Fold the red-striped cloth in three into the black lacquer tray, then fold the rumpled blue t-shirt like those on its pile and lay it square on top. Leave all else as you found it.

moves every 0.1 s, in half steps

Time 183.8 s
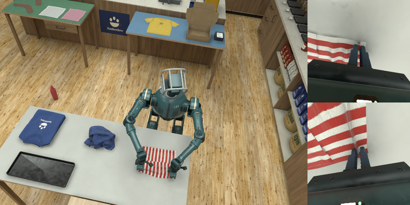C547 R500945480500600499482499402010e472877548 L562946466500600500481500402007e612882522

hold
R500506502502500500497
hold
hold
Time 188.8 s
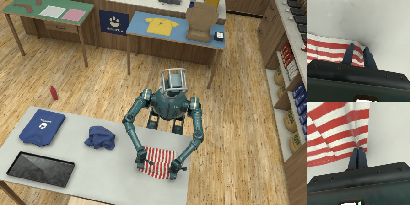C547 R500941481500600500482500402003e470875549 L562946465500600500481500402026e611883522

L502504504500500500497
L502504506
L502504504500500500496
L502504504
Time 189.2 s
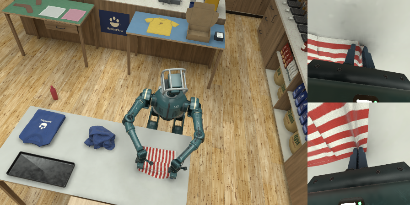C547 R500941481500600500482500402003e470875549 L563946465500600500481500402019e612882522

L502504504500500500496
L502504506
hold
L500504504
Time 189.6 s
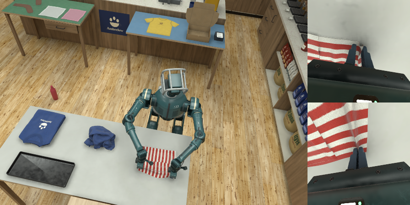C547 R500941481500600500482500402003e470875549 L563946466500600500481500402015e613882522

hold
hold
hold
L502504502500500500495
L502504504500500500492
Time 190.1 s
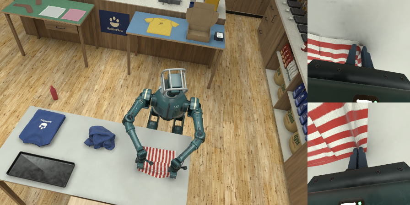C547 R500941481500600500482500402003e470875549 L563946467500600500481500402011e614882522

L502504504
L502506506
L502506506
L502506506
